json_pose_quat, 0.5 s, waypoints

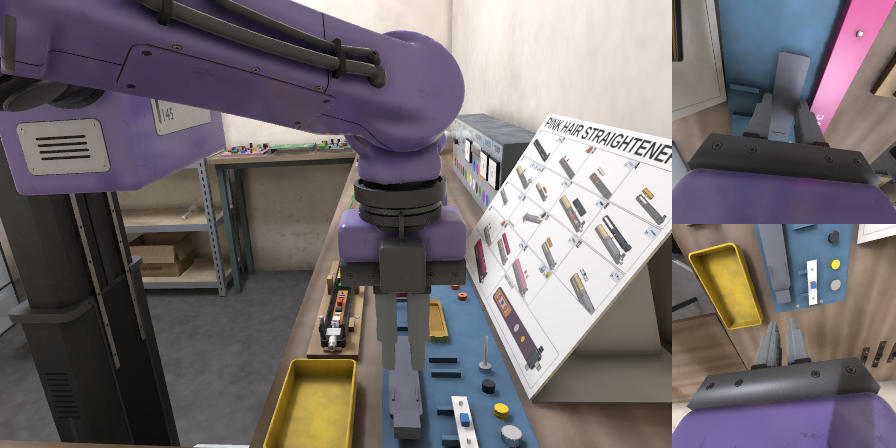R 438 -335 121, 0 0 -100, 100 -3 0, 13. L 500 153 16, 0 0 -100, -100 1 0, 33. Base. Camera 423 -661 348, -10 94 -32, 99 9 -7
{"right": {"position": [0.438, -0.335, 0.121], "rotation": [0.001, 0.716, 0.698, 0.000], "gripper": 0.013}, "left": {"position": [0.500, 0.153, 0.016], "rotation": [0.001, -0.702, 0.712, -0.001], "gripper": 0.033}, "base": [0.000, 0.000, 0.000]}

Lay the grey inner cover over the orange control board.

{"right": {"rotation": [-0.001, 0.716, 0.698, -0.001]}, "left": {"position": [0.458, 0.089, 0.066], "rotation": [0.032, -0.702, 0.711, -0.034], "gripper": 0.000}, "base": [0.000, 0.000, 0.001]}
